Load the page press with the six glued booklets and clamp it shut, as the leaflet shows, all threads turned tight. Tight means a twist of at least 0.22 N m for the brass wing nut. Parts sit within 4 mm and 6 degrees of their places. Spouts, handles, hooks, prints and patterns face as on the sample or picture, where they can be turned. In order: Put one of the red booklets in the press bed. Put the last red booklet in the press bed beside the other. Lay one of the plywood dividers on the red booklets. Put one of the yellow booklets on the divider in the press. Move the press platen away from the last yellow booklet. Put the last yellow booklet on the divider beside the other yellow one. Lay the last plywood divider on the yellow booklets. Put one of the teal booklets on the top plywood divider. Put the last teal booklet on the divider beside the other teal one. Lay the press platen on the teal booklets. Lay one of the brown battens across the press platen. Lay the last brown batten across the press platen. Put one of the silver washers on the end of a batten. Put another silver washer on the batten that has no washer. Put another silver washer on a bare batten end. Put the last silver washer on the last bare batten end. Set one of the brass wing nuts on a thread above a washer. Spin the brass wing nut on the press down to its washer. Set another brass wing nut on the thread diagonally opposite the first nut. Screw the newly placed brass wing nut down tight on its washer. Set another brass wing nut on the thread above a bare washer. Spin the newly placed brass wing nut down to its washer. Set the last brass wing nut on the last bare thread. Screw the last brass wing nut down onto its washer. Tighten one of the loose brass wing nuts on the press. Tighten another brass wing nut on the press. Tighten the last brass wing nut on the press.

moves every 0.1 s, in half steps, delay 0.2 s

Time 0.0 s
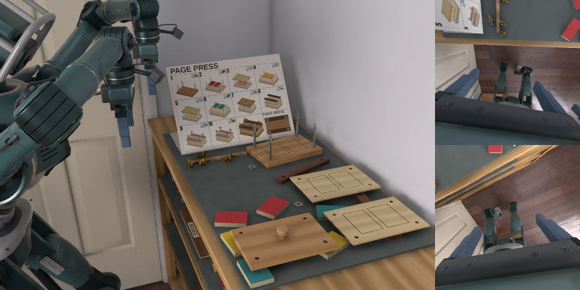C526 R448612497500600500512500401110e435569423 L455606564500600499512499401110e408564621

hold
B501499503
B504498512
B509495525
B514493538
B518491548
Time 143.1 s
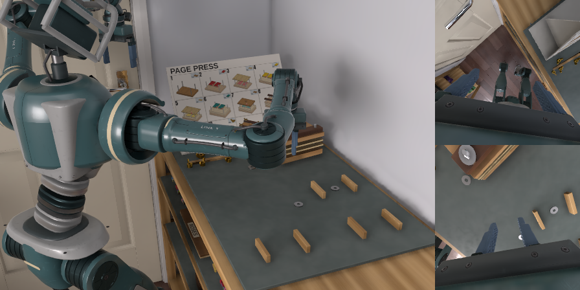C526 R547655542500600499600500501042e524610471 L419606627500600499585499447110e345563626

R522528406500494500500e458494432
R518528420500494500500e462498446
R512530450
R506530476
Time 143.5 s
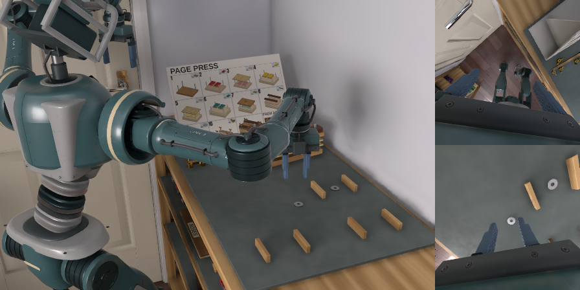C526 R552662520500600499600500506042e515609457 L419606627500600499585499447110e345563626

R502520492498500500500
hold
R500502500
hold
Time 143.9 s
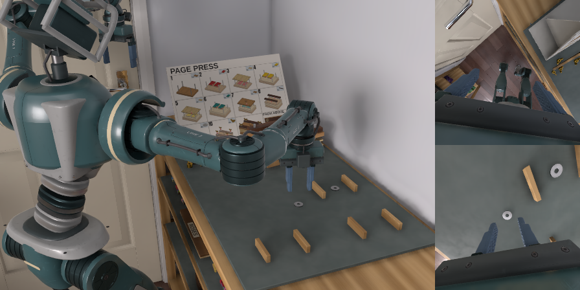C526 R552666519500600498600500506042e514609455 L419606627500600499585499447110e345563626

R500500500
hold
R500502500
R500514500
R500530500
R500542502
R500548502
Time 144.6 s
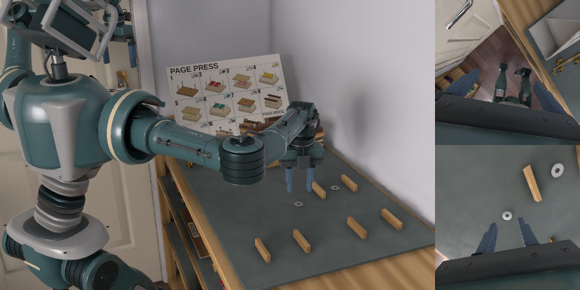C526 R552668519500600498600500506042e514609455 L419606627500600499585499447110e345563626

R500540502
R500528500
hold
R500504500
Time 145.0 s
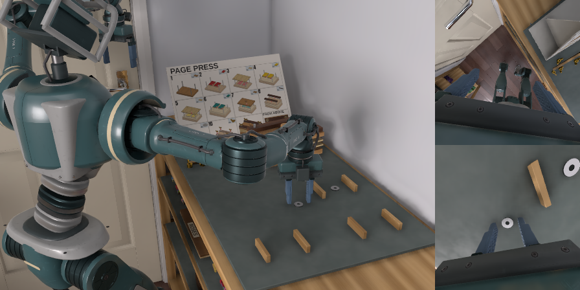C526 R552677519500600498600500506042e515609456 L419606627500600499585499447110e345563626

R500502500500498500477
hold
R502502500500500500500
hold
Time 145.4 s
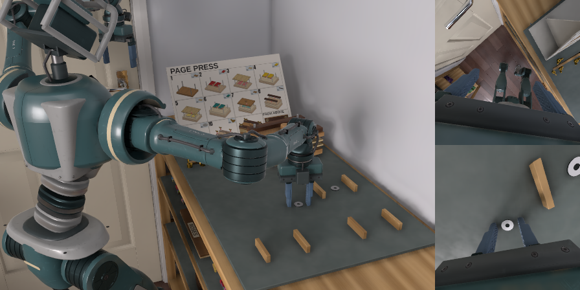C526 R552678519500600498600501507034e515609456 L419606627500600499585499447110e345563626

hold
hold
R502502500500500500494
hold
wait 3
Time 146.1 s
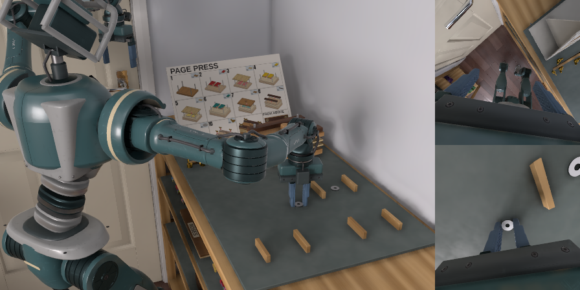C526 R552678519499600498600501506023e515609456 L419606627500600499585499447110e345563626

R500486500
R500466500
R500444500
R498428500
R498422506
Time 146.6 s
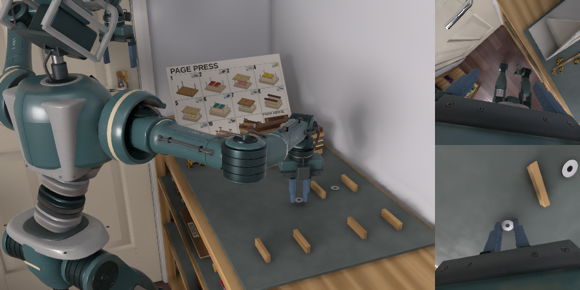C526 R552671519500600499600501506023e514608455 L419606627500600499585499447110e345563626

R496424514
R490430530
R484438548500498500500
R478454572502496500500
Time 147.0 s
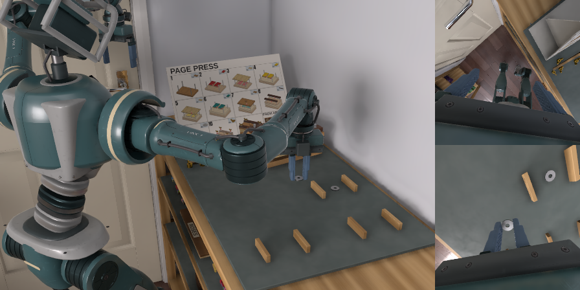C526 R551653524500600499600500507023e516608457 L419606627500600499585500447110e345563626

R474472590502496502500
R470486600500496502500
R470494602500496500500
R470496600500494500500e534500584 Le498500500
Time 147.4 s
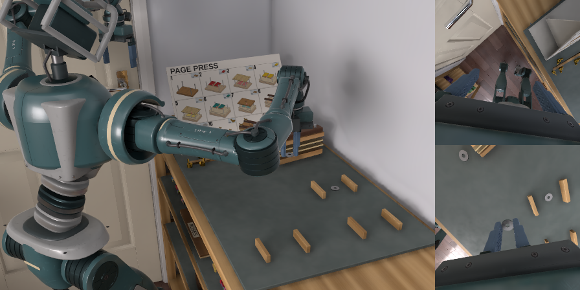C526 R546647540499600499600501509023e524610471 L419606627500600499585500447110e345563626

R470496600500494500500e528496586
R470496602502496500500e522496590
R470498602502496500500
R470496600500494500500
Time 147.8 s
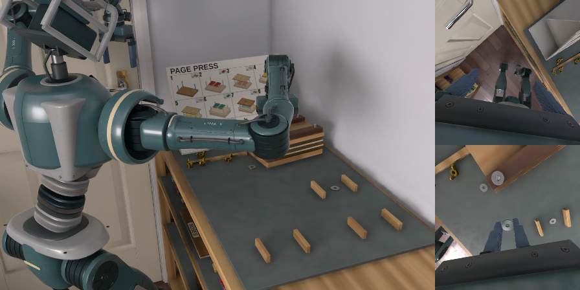C526 R539646562499600499599501513023e531610490 L419606627500600499585500447110e345563626

R470496600500494500500
R470496600502496500500
R470498598502496500500
R474498586500496500500
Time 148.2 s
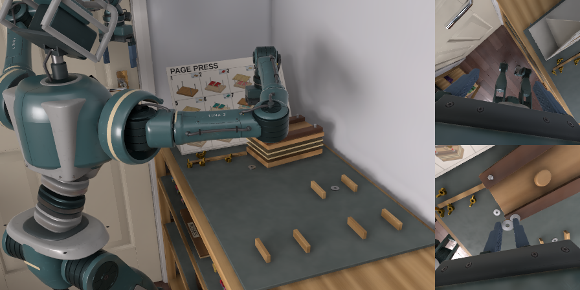C526 R532646584499600499599501517023e532610512 L419606627500600499585500447110e345563626

R478502572500496500500
R486512546
R494522522
R498518506
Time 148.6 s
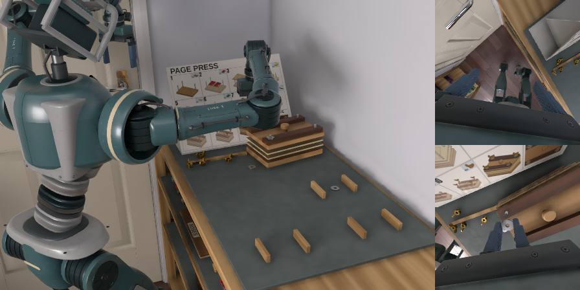C526 R528646600499600498598501519023e529609527 L419606627500600499585499447110e345563626

R500508500
hold
hold
R500500500
R500502500
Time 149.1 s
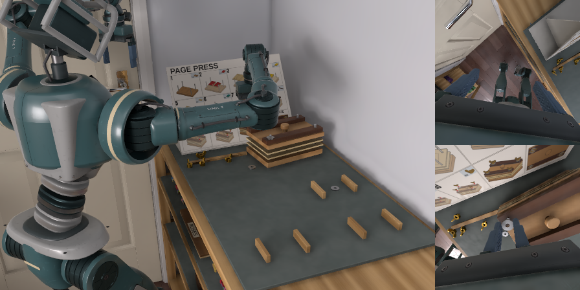C526 R527649600499600499598501519023e529610528 L419606627500600499585499447110e345563626

R500506500500498498500
R500508500
R500510500
R500510500
R500510500e502498498
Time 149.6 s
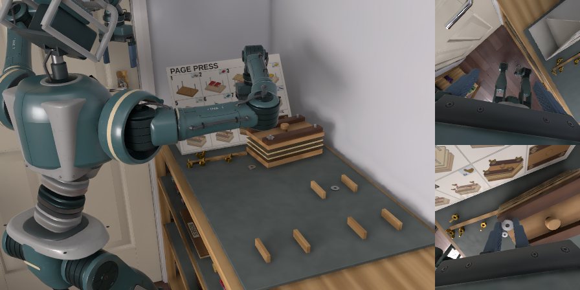C526 R527651600500600499598500520023e529611527 L419606627500600499585499447110e345563626

R500510500e502496498
R500510500
R500510500
R500508500
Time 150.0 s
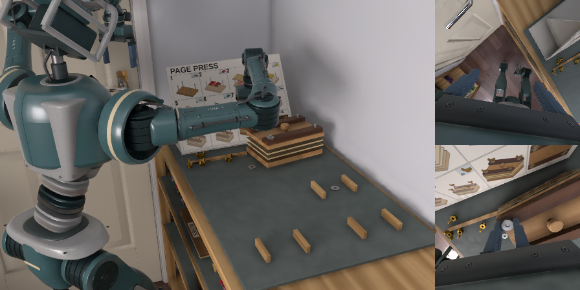C526 R527653600500600499598500520023e529611527 L419606627500600499585499447110e345563626

R502506500
R502506500500500500510
R500504500500500500509
hold
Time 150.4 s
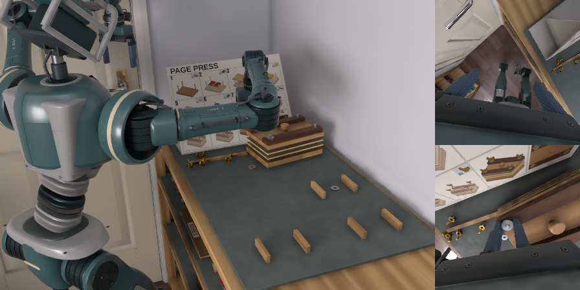C526 R528654601500600499598500520032e529612527 L419606627500600499585499447110e345563626

hold
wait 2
R500484500
R502468498498500500510
R510456488498506500500
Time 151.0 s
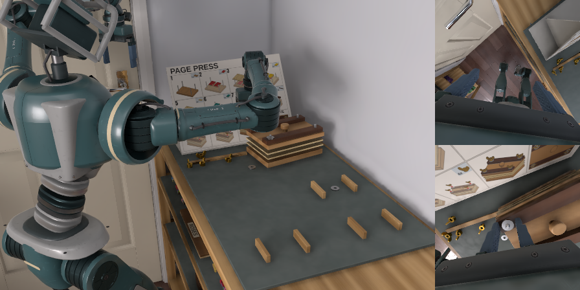C526 R527654600500600499598500520032e529611527 L419606627500600499585499447110e345563626

R522456472500512500500
R542472450500522500500
R560494430500528500500
R568504422500532500500
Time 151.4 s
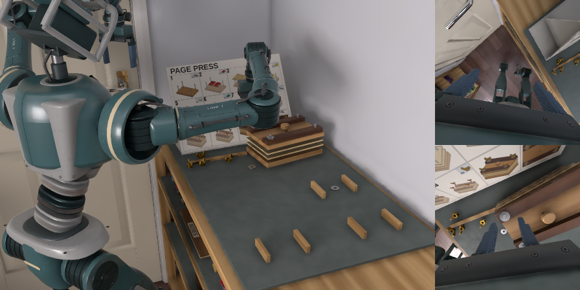C526 R531645596500600498599500514042e530609522 L419606627500600499585499447110e345563626

R568506420500534498500
R566508422500534498500e504500430
R568508422500534500500e502498438
R568506422500534500500e498498440
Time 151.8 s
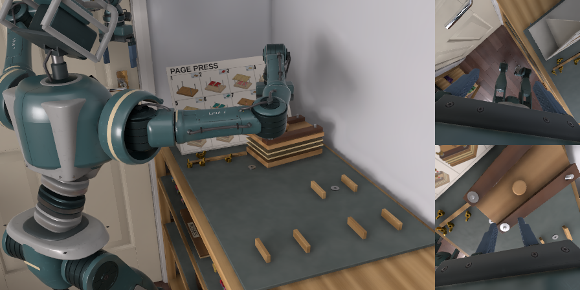C526 R545646580501600498599499489042e532610507 L419606627500600499585499447110e345563626

R568506420500532500500
R568506420500532500500
R568508422500534500500
R568508422498534498500
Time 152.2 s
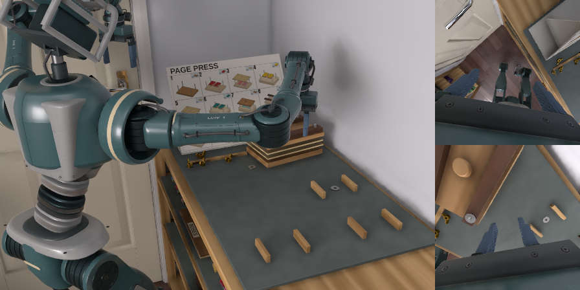C526 R562647560500600499592500462042e531610494 L419606627500600499585499447110e345563626

R566510422498532498500
R558524432500530500500
R550542442500524500500
R534556462500516498500
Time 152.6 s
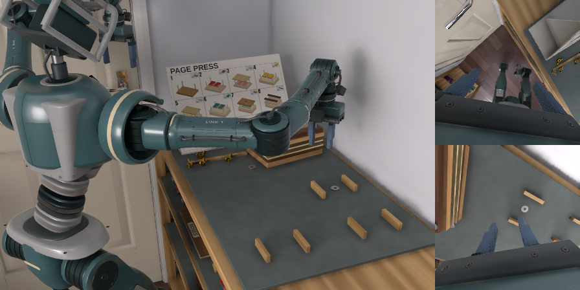C526 R576651544500600498580499440042e530610487 L419606627500600499585499447110e345563626

R518562478500510498500
R508552492
R504538498
R500522500
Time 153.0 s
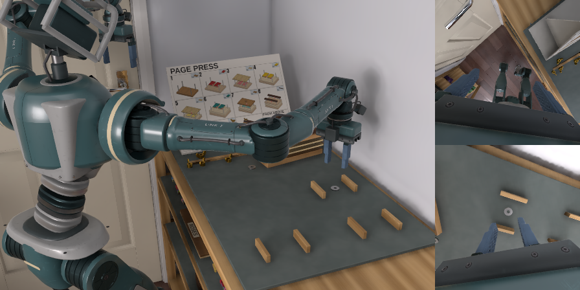C526 R581663538500600498575499434042e529613485 L419606627500600499585499447110e345563626

hold
hold
hold
R500514502
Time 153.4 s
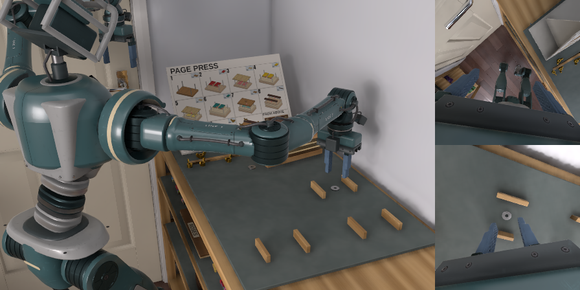C526 R581666538500600498575499434042e529613484 L419606627500600499585499447110e345563626

R500532502
R500546502
R498550502
R498540502502500502500
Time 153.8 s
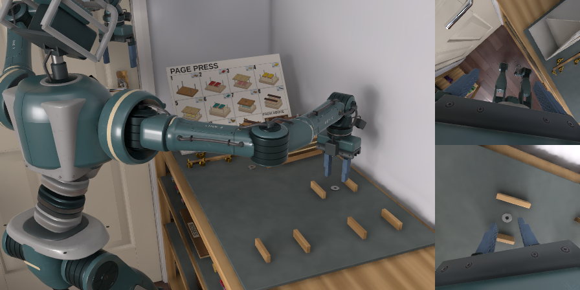C526 R581672538500600498575499434042e529615485 L419606627500600499585499447110e345563626

R500526500
R502514500
hold
R500502500500500500477
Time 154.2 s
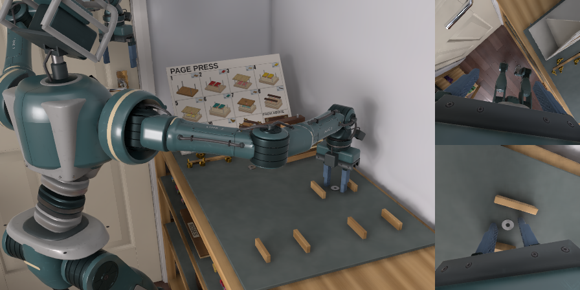C526 R581678539499600499575500434042e529616485 L419606627500600499585499447110e345563626

hold
hold
hold
hold
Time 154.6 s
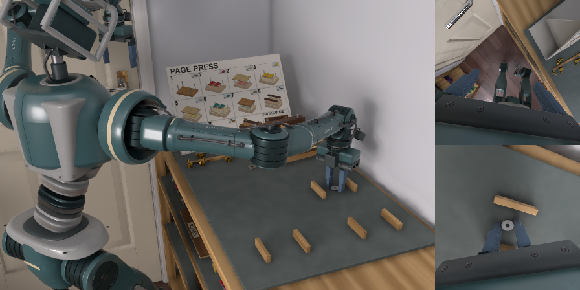C526 R581678539499600499575500434023e529616485 L419606627500600499585499447110e345563626

hold
R500484500500500500495
R500464500500502500500
R502444498500506500500e502480498
R504430496500512500500
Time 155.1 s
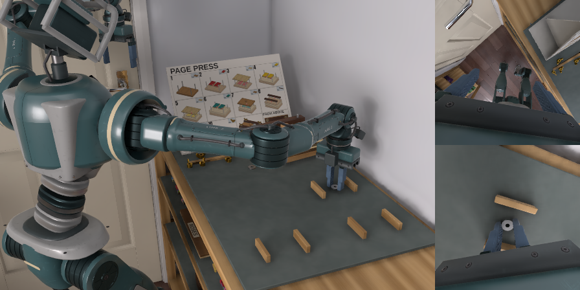C526 R581673539499600499574500433022e529616485 L419606627500600499585499447110e345563626

R512414490500528500500
R520404482500546500500
R522398480500554500500
R522400480498556500500
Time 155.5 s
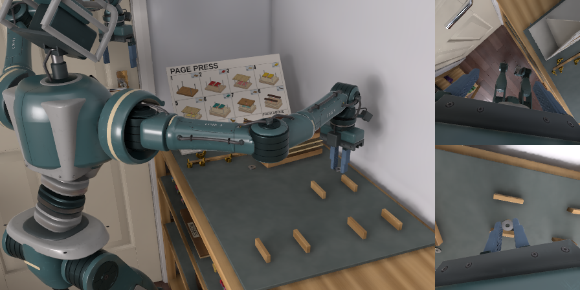C526 R584653536500600499555499416022e530611486 L419606627500600499585500447110e345563626

R520412484498550502500
R518428486500542500500
R512450490500528500500
R508470494500516500500
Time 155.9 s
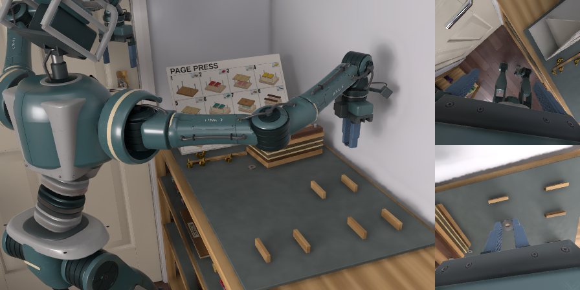C526 R588637533499600499525499403022e531606492 L419606627500600499585500447110e345563626

R504486498500508500500
hold
hold
hold
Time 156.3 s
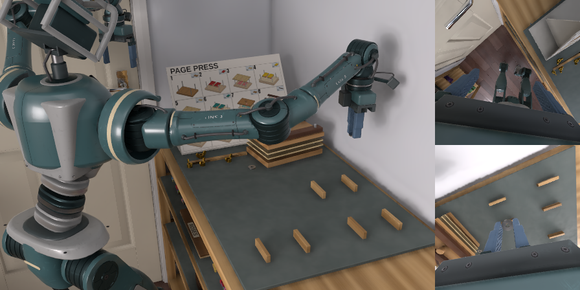C526 R589633532499600499518499402022e531604494 L419606627500600499585499447110e345563626

B501501504
B504504517
B508508535
B511511551
B513513560
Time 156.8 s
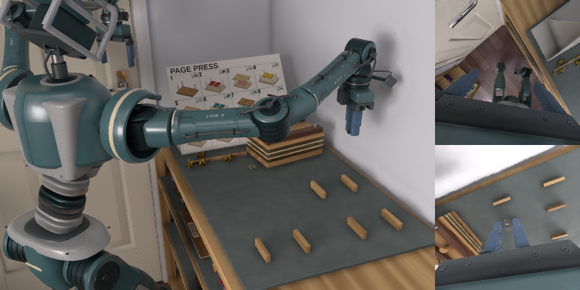C526 R588633549499600499525500403022e532604503 L411606631500600499588500453110e339563625

B514514561
B513513555
B510510544
B506506528
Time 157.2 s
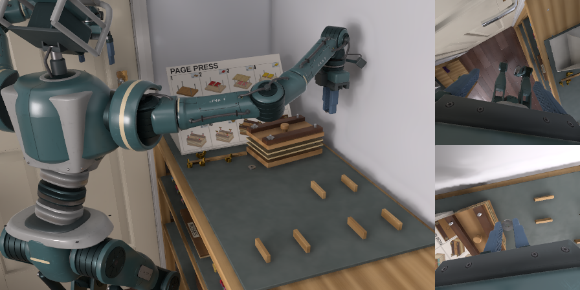C526 R578633589499600499541499409022e531604535 L390606640500600499595499469110e320563621

hold
hold
R502516498 B500500500
R500534500
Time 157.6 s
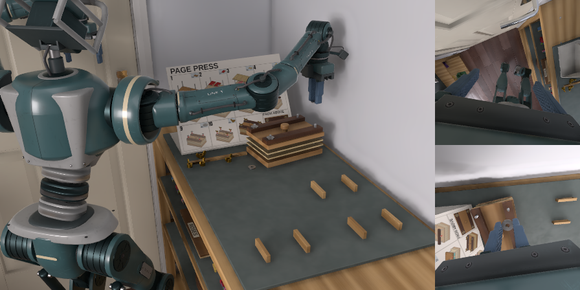C526 R576633596499600499544499410022e530604543 L386606641500600499596499472110e315563619

R500554502
R502566498
R502560496
R500540500
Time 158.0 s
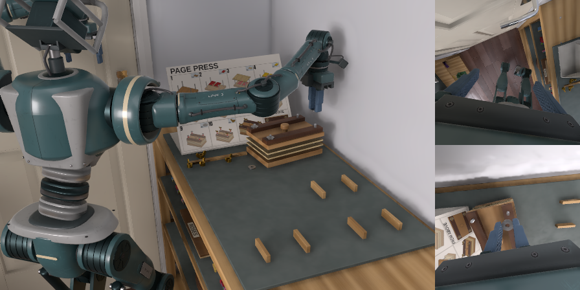C526 R576643596499600499544499410022e531608540 L386606641500600499596499473110e315563619

R500520500
hold
hold
hold
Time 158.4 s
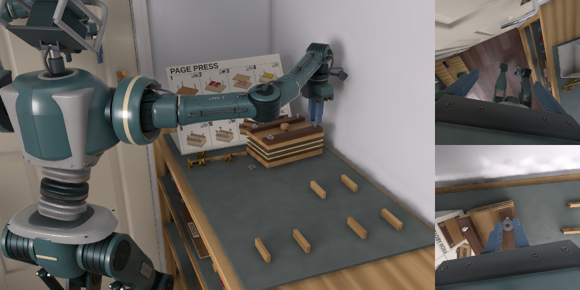C526 R576649596499600499544499410022e531610539 L386606641500600499596499473110e315563619

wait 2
R500502502
R502506502
R502508502
R502510502
R502510502
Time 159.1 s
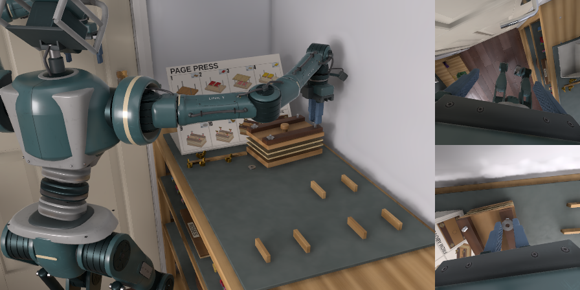C526 R576650597499600499544499410022e531610539 L386606641500600499596499473110e315563619

R502512502
R500512500
R500510500
R500508500
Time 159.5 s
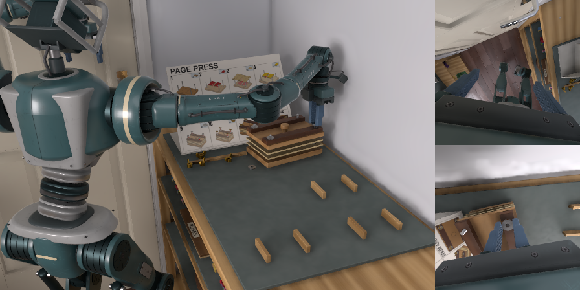C526 R576652597499600499544499410022e531611539 L386606641500600499596499473110e315563619

R500508500
R500506500500500500510
R500502500
hold
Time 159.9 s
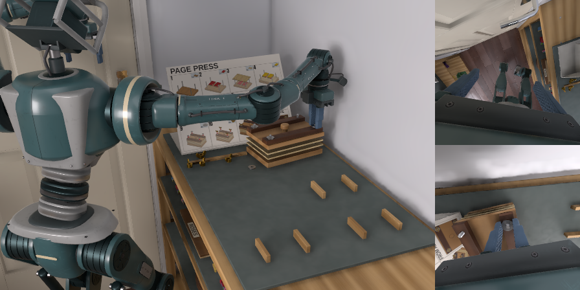C526 R576654597499600499544499410022e531611539 L386606641500600499596499473110e315563619

hold
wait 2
R500484500
R498466500500498498510
R492454496500490498500
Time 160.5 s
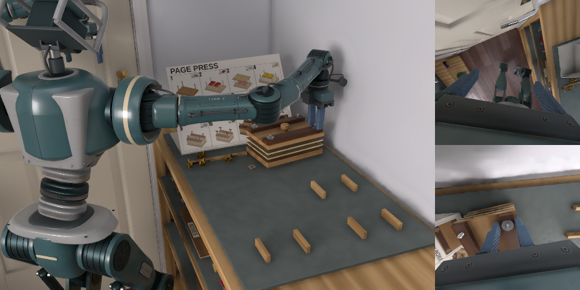C526 R576653597499600499544499410032e531611539 L386606641500600499596500473110e315563619

R486454492498478500500
R476466488500460500500
R466480486500446500500
R460492482500442500500
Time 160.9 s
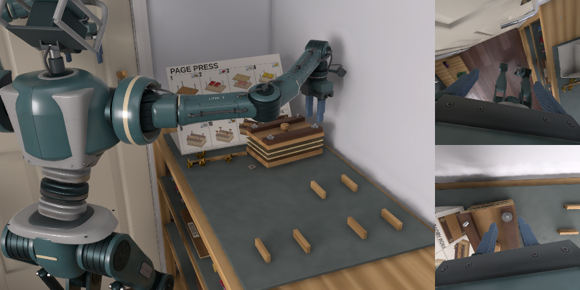C526 R574645596500600498555499416042e531609537 L386606641500600499596499473110e315563619

R460498482500440500500
R460500484498440500500
R458500484498440502500
R458500484500440502500
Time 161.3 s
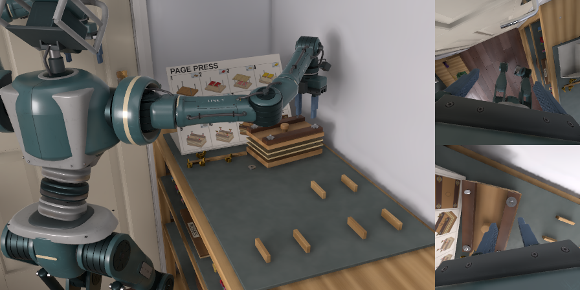C526 R565643592501600499588499453042e531610528 L386606641500600499596499473110e315563619

R460500482500440502500
R460500482500440500500
R460500484500438500500
R460500484500438502500
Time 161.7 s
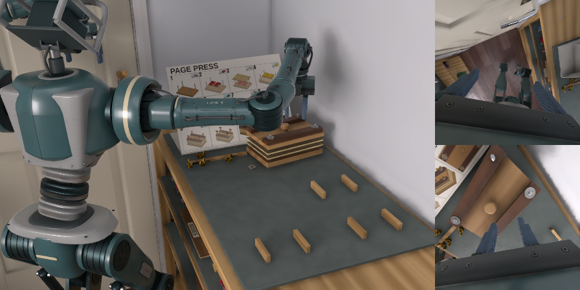C526 R557643588500600499600500492042e530610521 L386606641500600499596499473110e315563619

R460500484500440502500
R460500484500440500500
R460500484500440500500
R460500484498440500500
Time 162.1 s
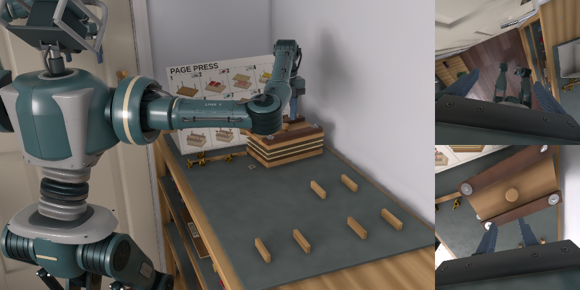C526 R547643584500600499591500542042e529609515 L386606641500600499596499473110e315563619

R460500482498440500500
R460500482500440502500e496502478
R460502484500440502500e496504480
R460506484500438500500e496504480
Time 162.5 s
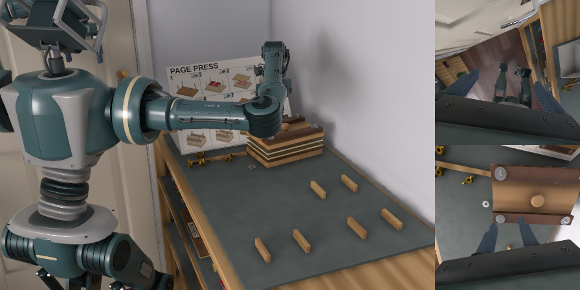C526 R539643581501600498567501574042e527609509 L386606641500600499596499473110e315563619

R460512484500440500500
R462520484500444502500
R466528486498450502500
R472538488500458500500
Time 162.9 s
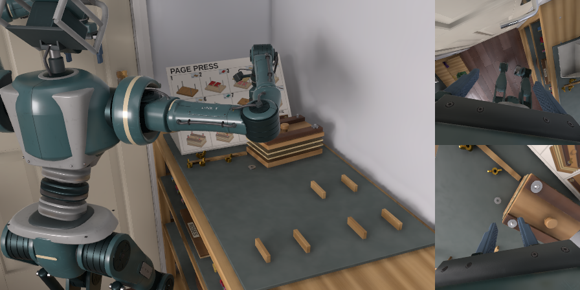C526 R530646577500600499522501597042e526609505 L386606641500600499596499473110e315563619

R478550490500466500500
R486560494500478500500
R492566498500488500500
R496556500500494500500
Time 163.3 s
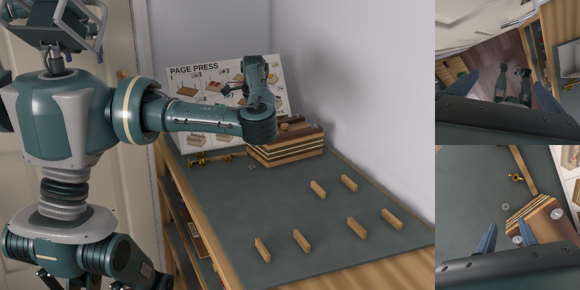C526 R525654575500600498498502600042e524609501 L386606641500600499596499473110e315563619

R500538500
R500520500
R500508500
hold
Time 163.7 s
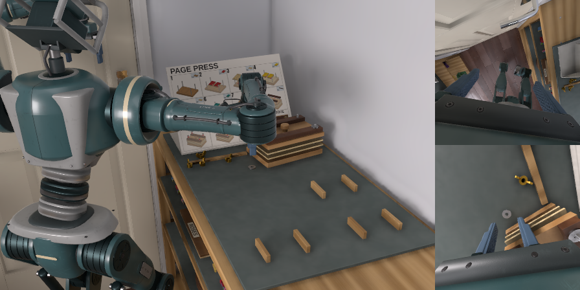C526 R524665575500600498494502600042e524608500 L386606641500600499596499473110e315563619

hold
R500516498
R500532498
R500544498
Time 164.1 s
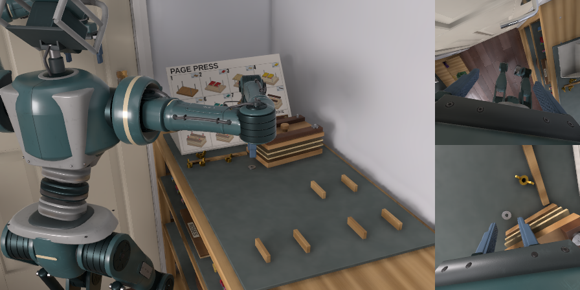C526 R524667574500600498494502600042e524608500 L386606641500600499596499473110e315563619

R500550498
R500542498
R500528500
R500514500
